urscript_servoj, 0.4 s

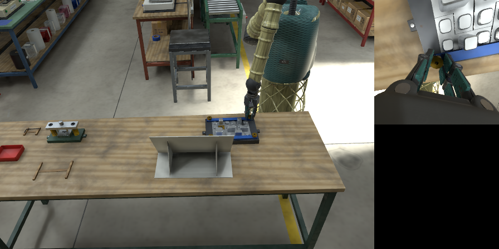R joints 141 -15 1 130 46 -15 157, 549 -151 66, 0 0 -100, -21 -98 0, 25. Torso joints 698. Base. Camera 2095 -19 1276, -72 -26 -64, -30 95 -5
servoj([2.4656, -0.2544, 0.0207, 2.2634, 0.8038, -0.2630, 2.7483])
rq_move(198)
set_torso([0.698])
set_base([0.000, 0.000, 0.0000])

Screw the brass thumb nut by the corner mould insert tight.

servoj([2.4675, -0.2618, 0.0214, 2.2599, 0.8075, -0.2701, 2.7576])
rq_move(164)
set_base([0.000, 0.000, -0.0003])
